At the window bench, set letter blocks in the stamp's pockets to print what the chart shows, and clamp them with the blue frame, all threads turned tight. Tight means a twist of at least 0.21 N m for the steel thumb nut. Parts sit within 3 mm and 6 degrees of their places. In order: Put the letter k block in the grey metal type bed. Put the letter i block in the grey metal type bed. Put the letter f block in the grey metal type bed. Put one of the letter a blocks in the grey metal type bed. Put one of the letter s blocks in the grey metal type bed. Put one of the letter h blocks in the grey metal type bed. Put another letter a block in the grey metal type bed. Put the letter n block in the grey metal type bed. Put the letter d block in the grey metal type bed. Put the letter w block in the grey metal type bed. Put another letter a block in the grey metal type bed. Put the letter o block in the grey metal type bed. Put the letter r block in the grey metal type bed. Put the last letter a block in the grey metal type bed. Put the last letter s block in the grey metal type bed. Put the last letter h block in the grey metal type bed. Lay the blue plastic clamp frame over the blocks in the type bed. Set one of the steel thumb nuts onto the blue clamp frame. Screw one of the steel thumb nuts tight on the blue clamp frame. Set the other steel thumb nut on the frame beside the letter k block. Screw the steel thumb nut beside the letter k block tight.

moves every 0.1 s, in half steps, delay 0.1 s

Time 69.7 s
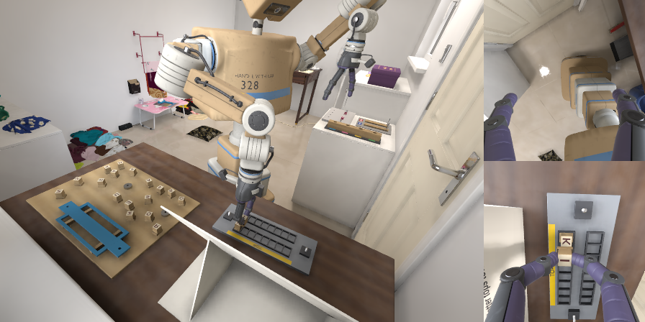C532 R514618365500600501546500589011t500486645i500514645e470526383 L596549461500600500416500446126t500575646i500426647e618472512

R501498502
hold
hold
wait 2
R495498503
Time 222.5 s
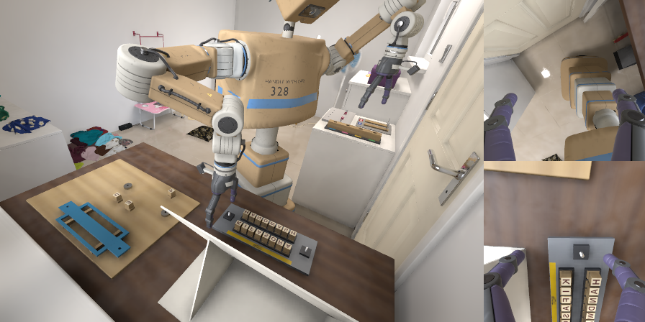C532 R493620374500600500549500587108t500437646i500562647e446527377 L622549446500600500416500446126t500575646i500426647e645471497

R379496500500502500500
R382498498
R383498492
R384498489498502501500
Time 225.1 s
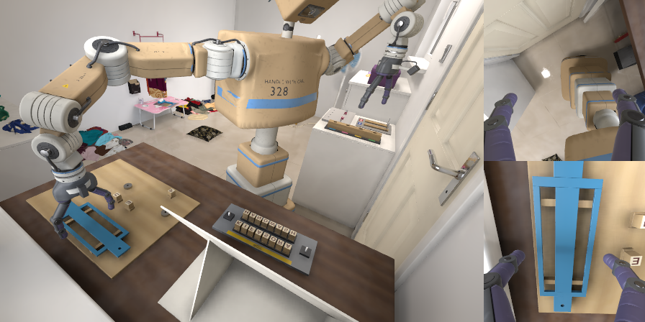C532 R406623360500600500553500585108t500437646i500562647e418528406 L622549446500600500416500446126t500575646i500426647e645471497

R501522504
R499524503
R501520502
R501510502
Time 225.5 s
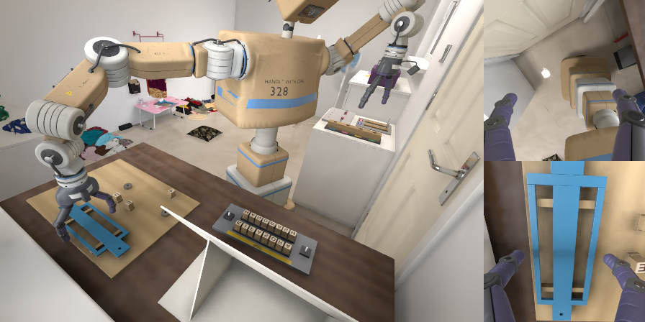C532 R406628360500600501553499585108t500437646i500562647e419529404 L622549446500600500416500446126t500575646i500426647e645471497

hold
hold
hold
R502498503t500506500i500495500
hold
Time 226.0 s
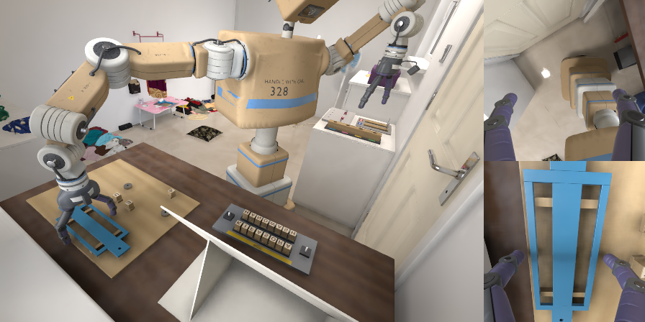C532 R406629360500600501553500585108t500437646i500562647e420529404 L622549446500600500416500446126t500575646i500426647e645471497

Ri500495500
R499496503i500495500
Rt500501500i500495500
Rt500502500i500495500
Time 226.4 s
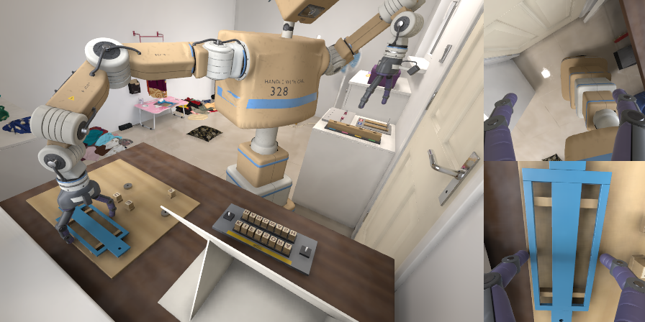C532 R406629360500600500553500585095t500443646i500555647e420529404 L622549446500600500416500446126t500575646i500426647e645471497

Rt500503500i500495500
Rt500503500i500495500
Rt500503500i500495500
Rt500501500i500499500
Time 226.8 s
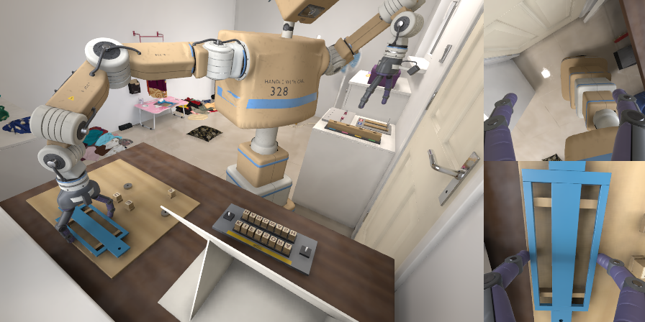C532 R406629360500600501553500585088t500446646i500551646e420529404 L622549446500600500416500446126t500575646i500426647e645471497

Rt500512501i500481500
Rt500526499i500462494
Rt500536495i500448486
hold
Rt500538493i500448484
hold
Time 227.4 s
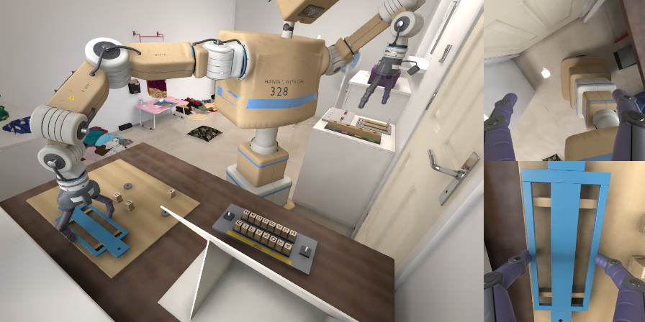C532 R406629360500600500553500585083t500449646i500548647e420529404 L622549446500600500416500446126t500575646i500426647e645471497

Ri500447484
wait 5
R501490502
R501480502
R506466505
R512454511
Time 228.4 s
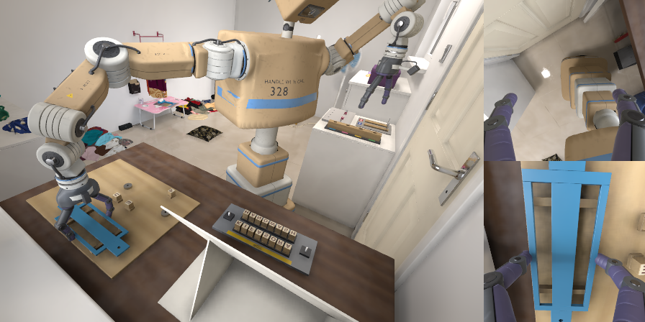C532 R406626360500600500553500585083t500449646i500548647e419529406 L622549446500600500416500446126t500575646i500426647e645471497

R525456519
R542472530500498500500
R563486539e484504537
R580494547e485502535
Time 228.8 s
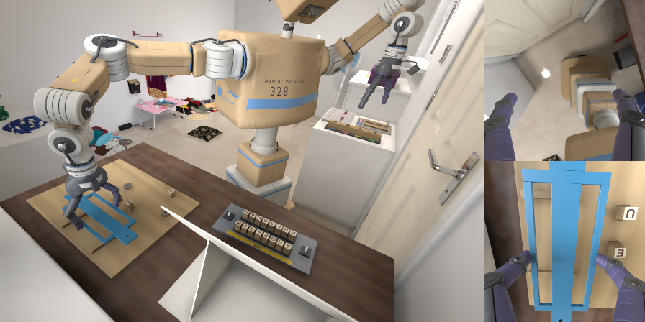C532 R413621364499600500553500585083t500449646i500548646e416527411 L622549446500600500416500446126t500575646i500426647e645471497

R594496550e492494524
R599496549502498499500
R601496545
R602498540501498497500
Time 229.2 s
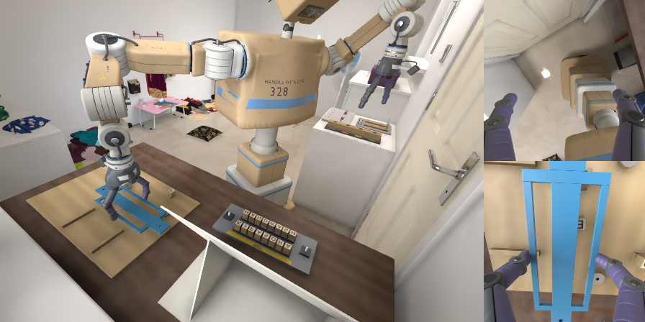C532 R434620374499600500552501586083t500449646i500548646e414527416 L622549446500600500416500446126t500575646i500426647e645471497

R604498536501498497500
R605498530
R606496525502498499500
R607496519
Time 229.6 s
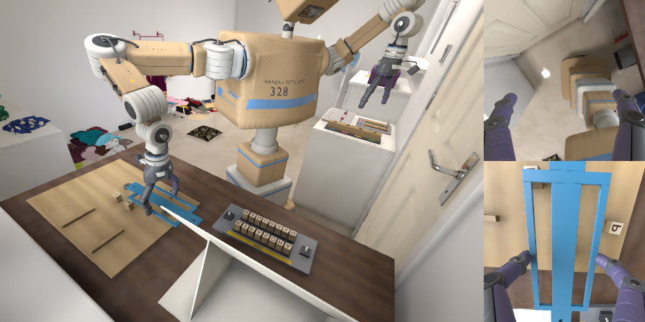C532 R453620379499600499551501586083t500449646i500548646e416527411 L622549446500600500416500446126t500575646i500426647e645471497

R610498512502498499500
R607498507502498499500
R608496502e581512409
R606496496499498498500e590504415
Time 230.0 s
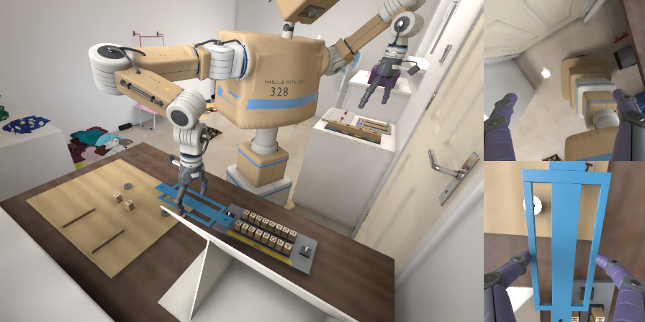C532 R475620381499600500550500587083t500449646i500548646e427530393 L622549446500600500416500446126t500575646i500426647e645471497

R606496488e597498422
R605496484502498499500e605490431
R605496480502498499500e608484441
R603496474500498500500e608488453
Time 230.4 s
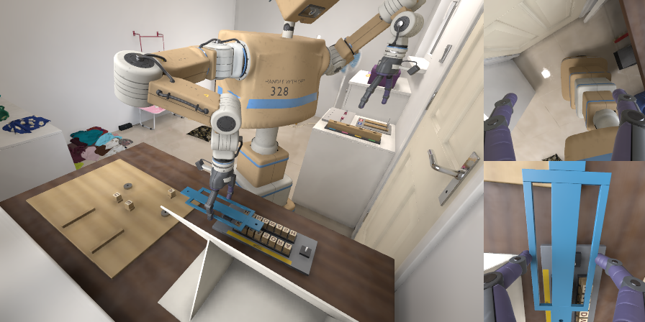C532 R497620377500600501549500587083t500449646i500548646e447530377 L622549446500600500416500446126t500575646i500426647e645471497

R602496469e606492464
R603496466499498498500e603498474
R595498465499496498500
R581502466
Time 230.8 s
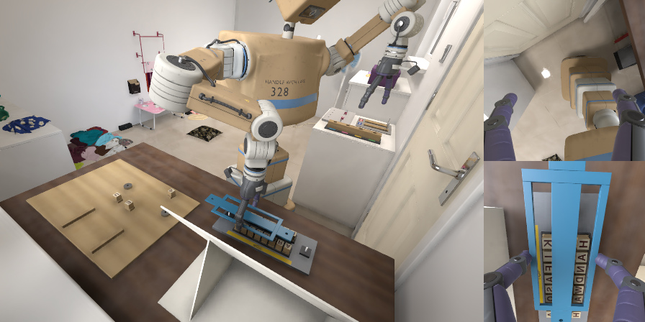C532 R520621369499600501547500588083t500449646i500548646e473528368 L622549446500600500416500446126t500575646i500426647e644472497

R561504473
R541508482
R522508490
hold
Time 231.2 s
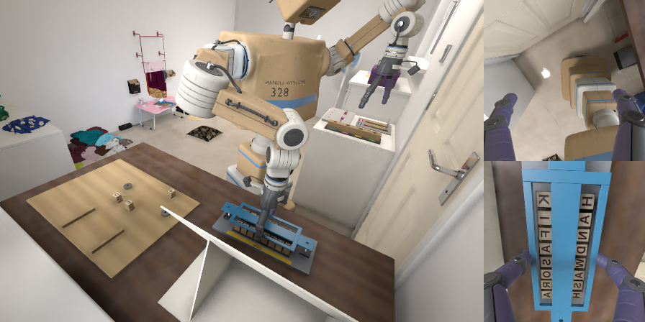C532 R530622365500600501547499589083t500449646i500548646e482529367 L622549446500600500416500446126t500575646i500426647e644472497

hold
R498496501
hold
hold
R498498504
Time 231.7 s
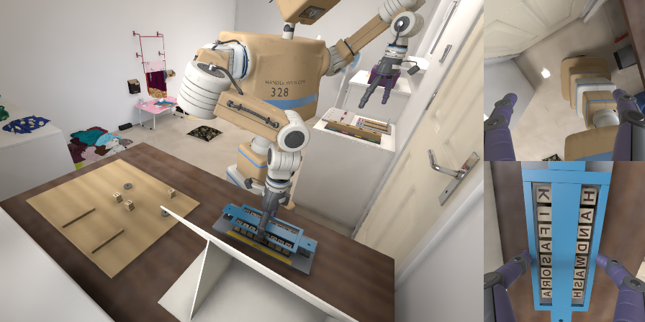C532 R530623364500600500547500588083t500449646i500548646e483530367 L622549446500600500416500446126t500575646i500426647e644472497

R498500504
R498502504
R499502503
R499504503
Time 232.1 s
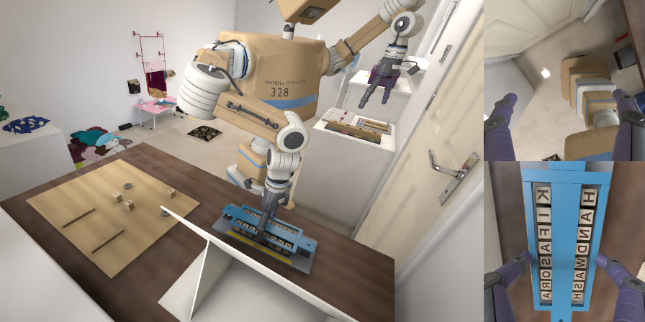C532 R530624365500600500547500588083t500449646i500548646e483530367 L622549446500600500416500446126t500575646i500426647e644472497

R499504503
R499504503
R501504502
R501504502
